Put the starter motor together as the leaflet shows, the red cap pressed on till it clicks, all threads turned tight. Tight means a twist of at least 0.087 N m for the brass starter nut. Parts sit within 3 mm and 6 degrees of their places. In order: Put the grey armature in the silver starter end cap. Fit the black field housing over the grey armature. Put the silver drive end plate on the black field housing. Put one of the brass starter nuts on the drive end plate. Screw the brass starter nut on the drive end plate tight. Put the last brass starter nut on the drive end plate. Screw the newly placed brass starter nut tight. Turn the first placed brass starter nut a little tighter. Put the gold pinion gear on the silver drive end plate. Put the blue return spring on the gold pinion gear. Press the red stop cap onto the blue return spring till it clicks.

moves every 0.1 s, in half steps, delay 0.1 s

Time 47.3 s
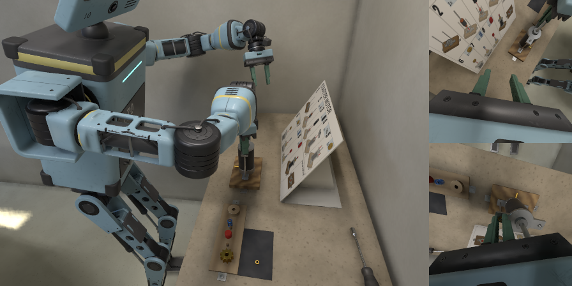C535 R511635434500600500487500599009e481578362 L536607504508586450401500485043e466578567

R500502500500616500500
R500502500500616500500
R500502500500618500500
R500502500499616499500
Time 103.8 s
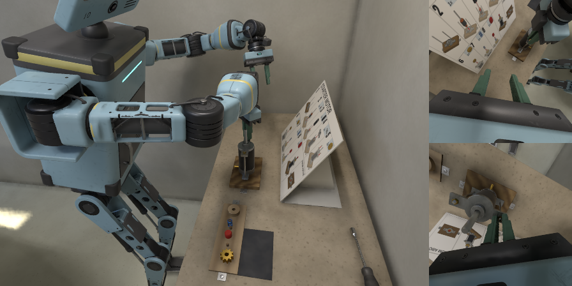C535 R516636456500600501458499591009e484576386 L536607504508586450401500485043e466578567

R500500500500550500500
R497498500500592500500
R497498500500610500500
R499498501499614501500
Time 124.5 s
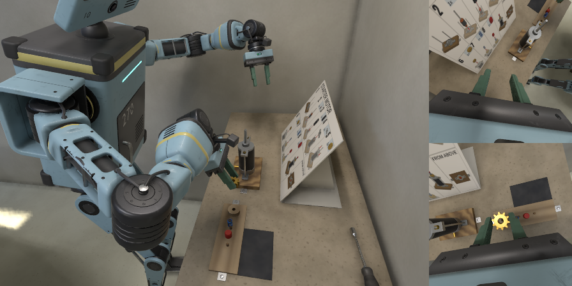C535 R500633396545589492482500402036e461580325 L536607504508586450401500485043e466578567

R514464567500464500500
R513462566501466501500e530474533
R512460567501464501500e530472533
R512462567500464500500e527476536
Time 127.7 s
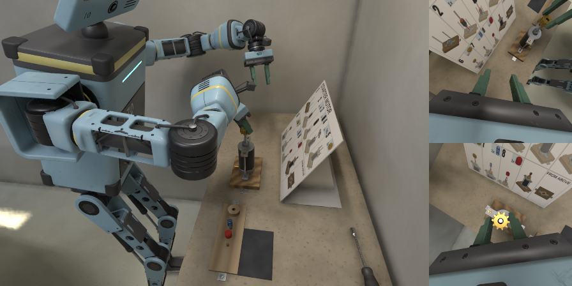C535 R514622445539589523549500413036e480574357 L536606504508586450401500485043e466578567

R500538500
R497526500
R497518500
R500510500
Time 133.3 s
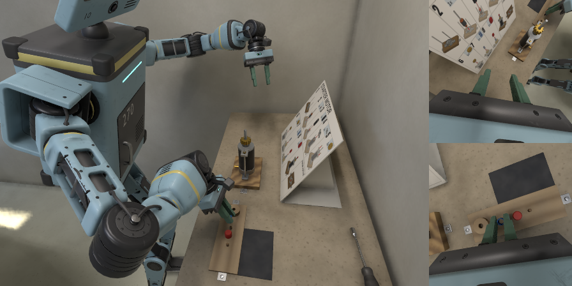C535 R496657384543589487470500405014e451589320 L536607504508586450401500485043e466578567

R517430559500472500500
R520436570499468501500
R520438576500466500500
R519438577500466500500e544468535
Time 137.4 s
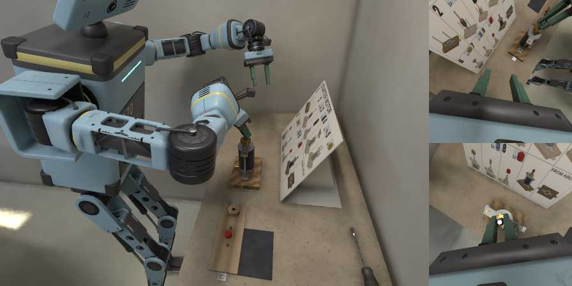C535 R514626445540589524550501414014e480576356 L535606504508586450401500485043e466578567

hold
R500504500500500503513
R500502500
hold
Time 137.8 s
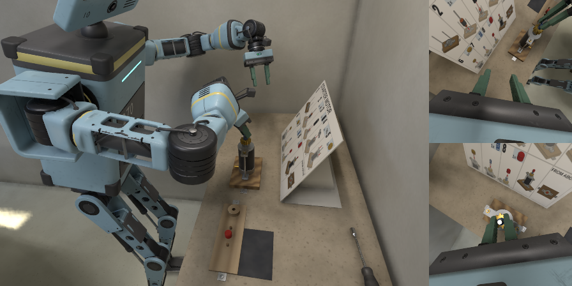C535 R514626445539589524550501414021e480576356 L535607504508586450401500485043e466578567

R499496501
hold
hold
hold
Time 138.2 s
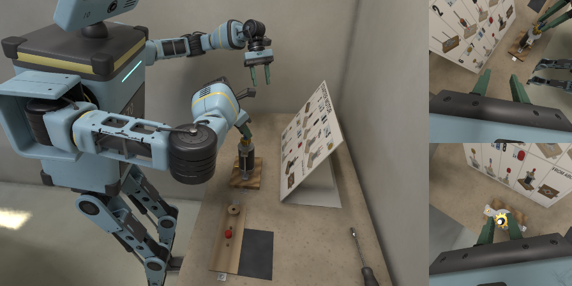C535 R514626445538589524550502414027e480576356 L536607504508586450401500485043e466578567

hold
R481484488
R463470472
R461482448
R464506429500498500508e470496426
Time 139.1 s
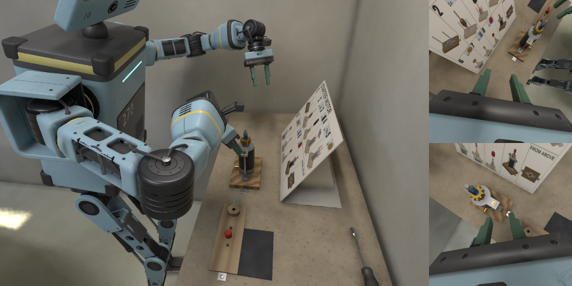C535 R502629420538589525553501415035e466577331 L536607504508586450401500485043e466578567

R479540410499496501500e430504425
R479540413500496500500e428498431
R480540412500496500500
R478540409500496500500
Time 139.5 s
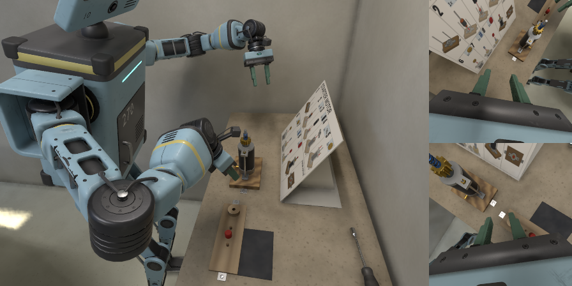C535 R498638400537589526555501417035e450578315 L536607504508586450401500485043e466578567

R479540410499496499500
R478542412
R481546415499496501500
R482550422
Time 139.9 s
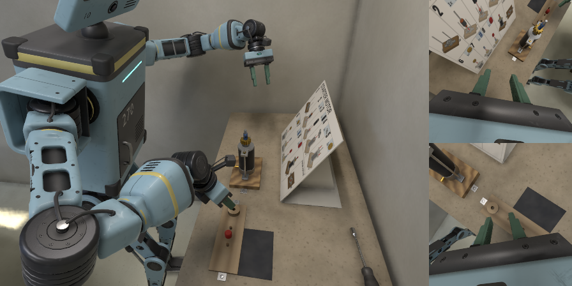C535 R494645383537589526557500418035e436577306 L536607504508586450401500485043e466578567

R488554451500498500500e465498487
R495550479
R500530494
hold
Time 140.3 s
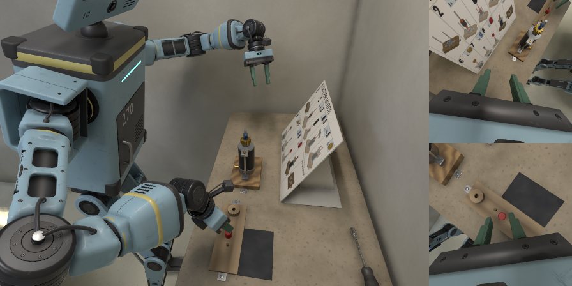C535 R492656374537589527559500419035e427577303 L536606504508586450401500485043e466578567

hold
hold
R504516504501492499500
R507532507500486497500
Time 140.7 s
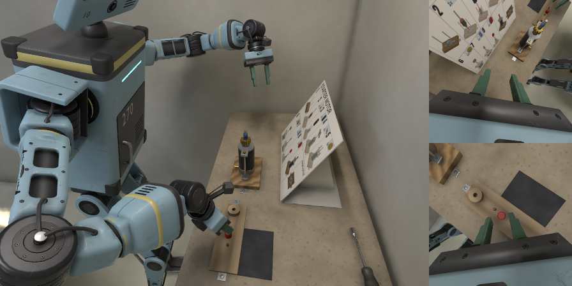C535 R492657374537589527559500419035e427578303 L535607504508586450401500485043e466578567

R507536507500488497500
R509530505501492499500
R506526505
R506522505
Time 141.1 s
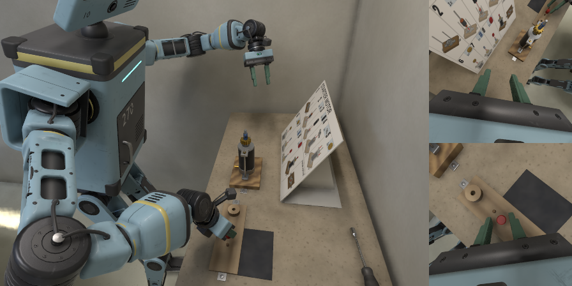C535 R494664375536588531565500424035e430581305 L536607504508586450401500485043e466578567

R503516503
R501508501
R500502500
hold
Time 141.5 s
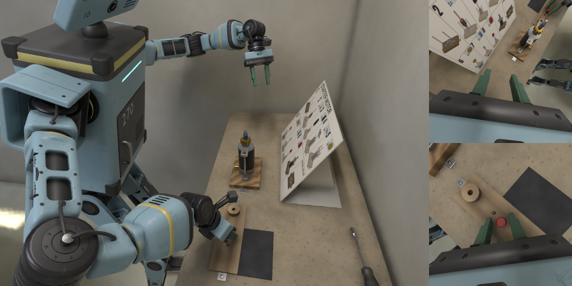C535 R494667376536588531566500424035e431583306 L536607504508586450401500485043e466578567

hold
R500500500500500500465
hold
hold
hold
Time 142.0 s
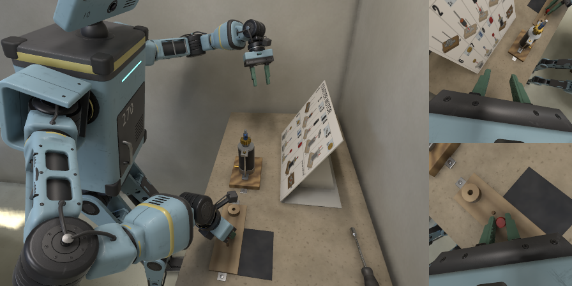C535 R494667376536588531566500424021e431583306 L536607504508586450401500485043e466578567

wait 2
R500472500
R502442504
R507426525500502500500e508474497
R512426549500504500500e531482507
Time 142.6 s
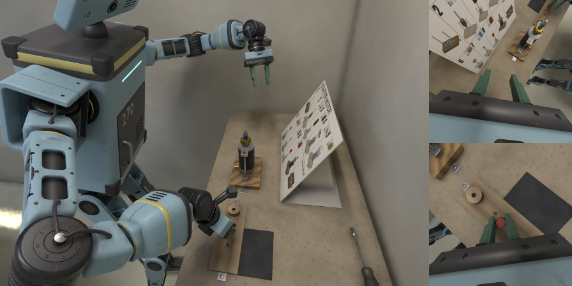C535 R494661376536588531565500424021e430580305 L536607504508586450401500485043e466578567

R517432567499506501500e552492520
R521438578499508501500e565498532
R522438583500508500500e574496541
R519442583500508500500e574494546
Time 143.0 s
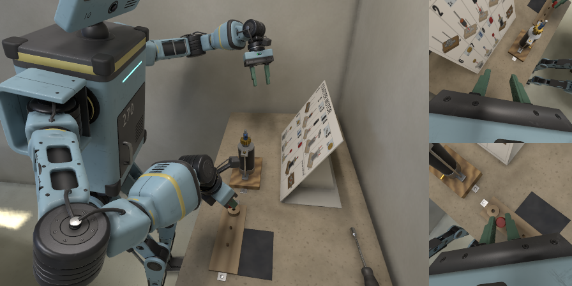C535 R498645390537588529562500422021e441578309 L536606504508586450401500485043e466578567

R521440584500508500500
R522436583500508500500
R519442583500508503500
R521440584501506501500e571476570
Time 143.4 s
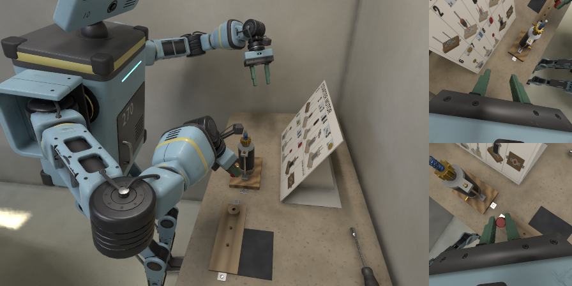C535 R502632408538589526557500418021e457576321 L536607504508586450401500485043e466578567

R522440583500506500500e567470575
R521440584500508500500e562470581
R521448584500508500500e553474584
R519462583500506500500e545480584
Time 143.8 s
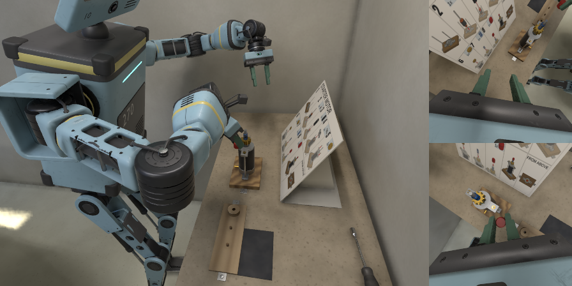C535 R507619427538589524552501415021e472570337 L536607504508586450401500485043e466578567

R516486571e534492572
R512506555e521504554
R507510528
hold
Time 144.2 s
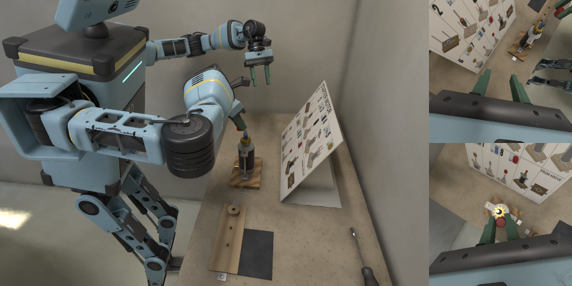C535 R510615442539589523550500413021e480568353 L536607504508586450401500485043e466578567

R500504500
hold
hold
R506502503
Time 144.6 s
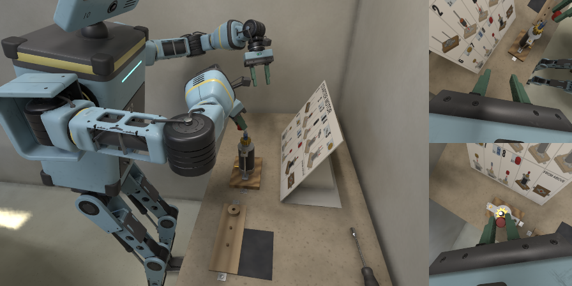C535 R510616443539589523550501413021e480569354 L536607504508586450401500485043e466578567

R513504506
R516506509
R515506508
R512504505
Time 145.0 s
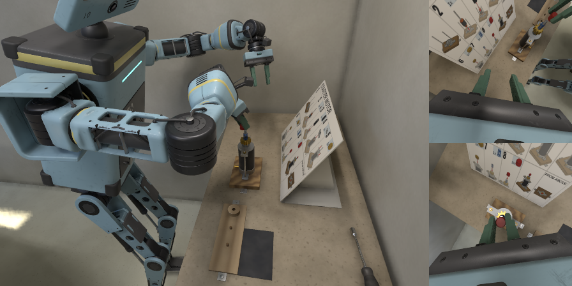C535 R513617445539589523550501413021e480569356 L536607504508586450401500485043e466578567

R507504504
R504508501
R501510499
R500512500
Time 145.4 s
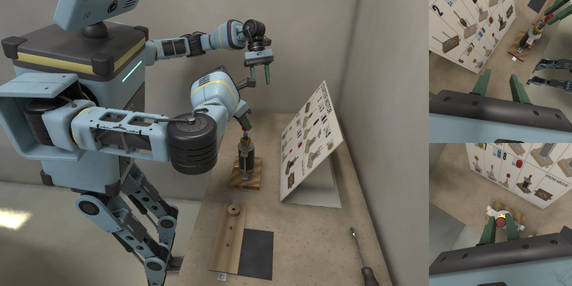C535 R515618445539589523550501413021e481570357 L536607504508586450401500485043e466578567

R500512500
R500508500
hold
hold
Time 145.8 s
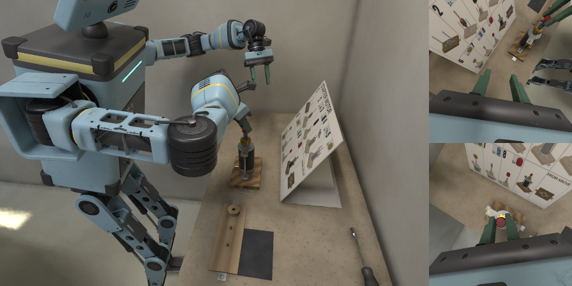C535 R515620445539589523550501413021e480571357 L536607504508586450401500485043e466578567

R500506500
R500512500
R500514500
R497514500
R499518499
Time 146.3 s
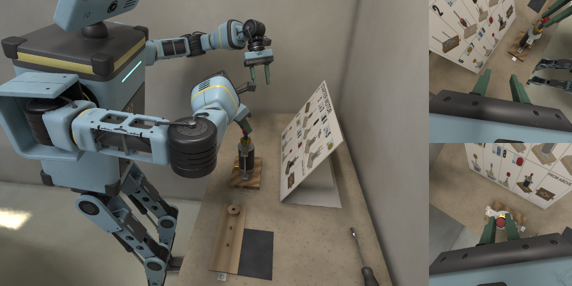C535 R515621445540589524550501413021e480572357 L535606504508586450401500485043e466578567

R499524499
R499528499
R499532499
hold
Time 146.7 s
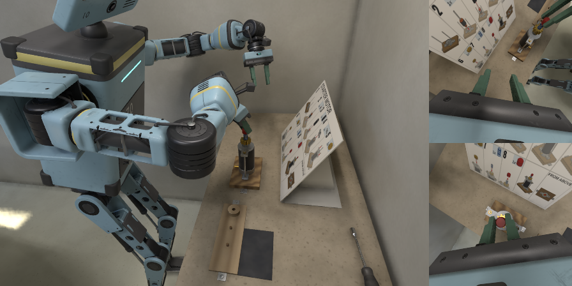C535 R515621446541588524550501413021e480573356 L535607504508586450401500485043e466578567

hold
hold
R500514497
R500504497
R499500499
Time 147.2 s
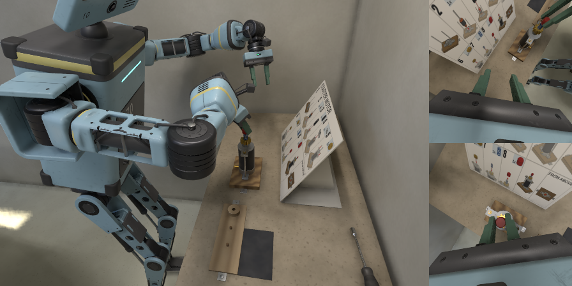C535 R515622445540588524550501413021e480573356 L535607504508586450401500485043e466578567

R500496500
hold
hold
hold
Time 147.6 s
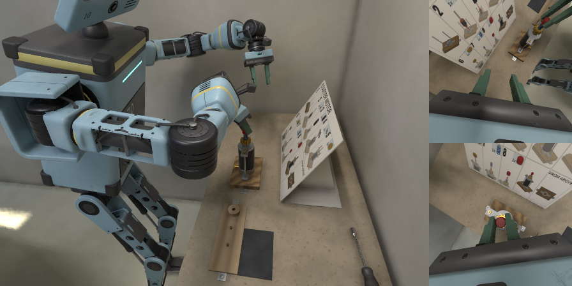C535 R515622445539589523550501413021e480573357 L536606504508586450401500485043e466578567

hold
hold
R499498499
R499500499500500500511
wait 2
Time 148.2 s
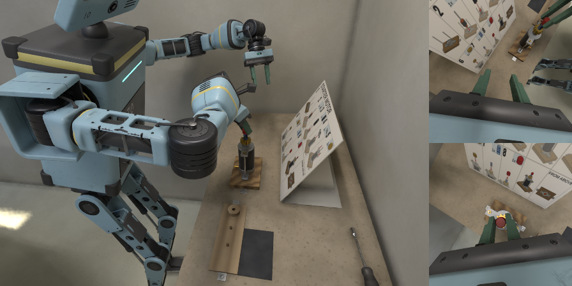C535 R515622445539589524550501413029e480573357 L536606504508586450401500485043e466578567

R500504500
hold
hold
hold
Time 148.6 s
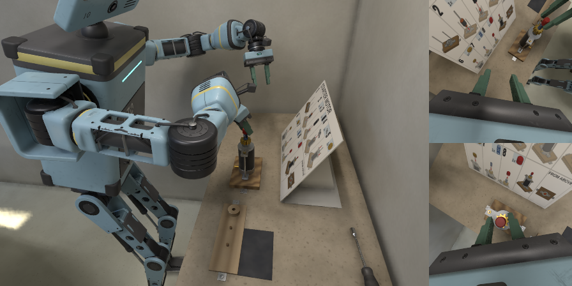C535 R515622445539589523550501413032e480573357 L536607504508586450401500485043e466578567

R483486489
R465470479
R452458472e491472468
R443456467500500500503e489468465
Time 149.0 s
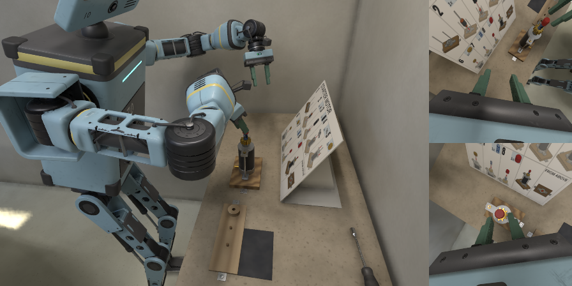C535 R508616442539589523550501413032e479569352 L536607504508586450401500485043e466578567

R440454464
R438454465
R446460470
R461472478
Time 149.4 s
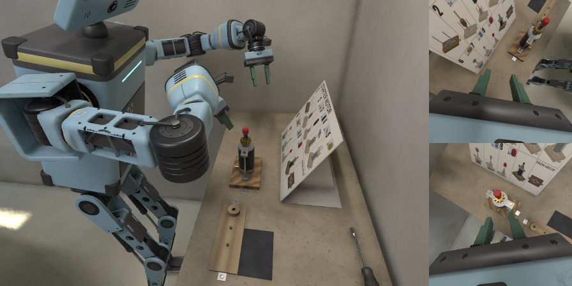C535 R496607435540589524550501414035e477565346 L536607504508586450401500485043e466578567

R480486487
R493496496
R500500500
hold
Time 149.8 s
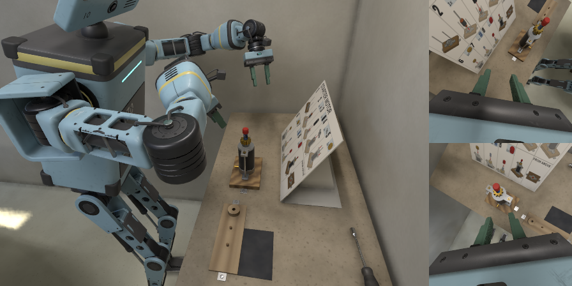C535 R492605432539589523550501414035e475563343 L536607504508586450401500485043e466578567

hold
hold
hold
hold
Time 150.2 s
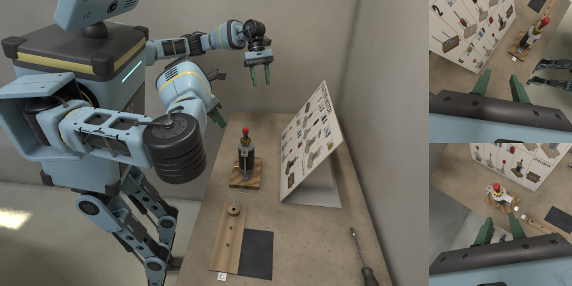C535 R492605432539589523550501414035e475563343 L536607504508586450401500485043e466578567

hold
hold
hold
hold
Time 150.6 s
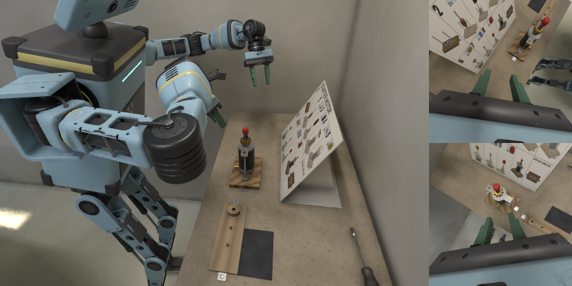C535 R492605433539589523550501414035e475563343 L536607504508586450401500485043e466578567

done
